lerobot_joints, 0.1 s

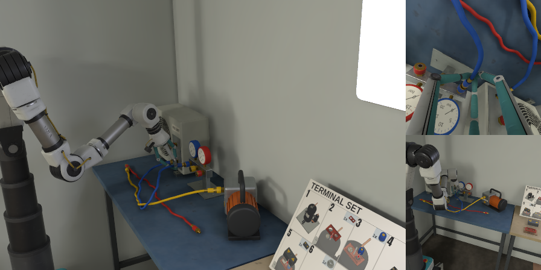R joints 16 1 -17 102 1 -92 -70, 610 -153 106, 41 5 -91, 3 100 7, 1, tips 0 -10 196, 0 -7 198, 3 2 194. Torso joints 472. Base. Camera -145 -1714 815, 47 82 -31, 86 -51 -4
{"j1.pos": 15.7, "j2.pos": 1.4, "j3.pos": -16.6, "j4.pos": 102.0, "j5.pos": 1.3, "j6.pos": -92.3, "j7.pos": -70.1, "grip.pos": 1, "thumb_x.pos": 0.0, "thumb_y.pos": -10.4, "thumb_z.pos": 195.6, "index_x.pos": -0.4, "index_y.pos": -7.0, "index_z.pos": 197.7, "middle_x.pos": 3.0, "middle_y.pos": 1.9, "middle_z.pos": 194.0, "t1.pos": 471.6, "forward.pos": 0.0, "left.pos": 0.0, "turn_left.pos": 0.0}

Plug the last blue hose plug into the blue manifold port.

{"j1.pos": 17.5, "j2.pos": 1.3, "j3.pos": -16.8, "j4.pos": 100.5, "j5.pos": 1.5, "j6.pos": -91.8, "j7.pos": -70.2, "grip.pos": 29, "thumb_x.pos": 0.0, "thumb_y.pos": 15.6, "thumb_z.pos": 184.6, "index_x.pos": -40.0, "index_y.pos": -22.9, "index_z.pos": 172.0, "middle_x.pos": 27.9, "middle_y.pos": -16.3, "middle_z.pos": 177.1, "t1.pos": 471.9, "forward.pos": 0.3, "left.pos": 0.1, "turn_left.pos": 0.0}
